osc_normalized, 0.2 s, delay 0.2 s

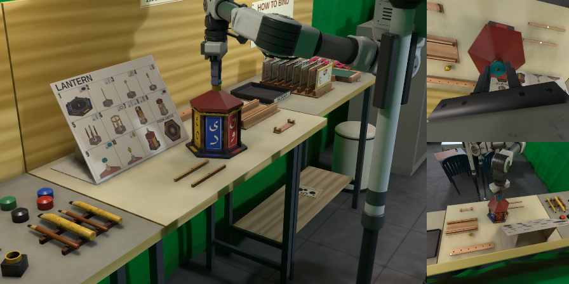R 660 284 226, 0 0 -100, -71 71 0, 31. Base. Camera -686 1158 677, 78 -50 -38, -54 -84 0

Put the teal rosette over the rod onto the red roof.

[0.000, 0.000, 0.000, 0.000, 0.000, 0.000, 0.16, 0.000, 0.000, 0.000]
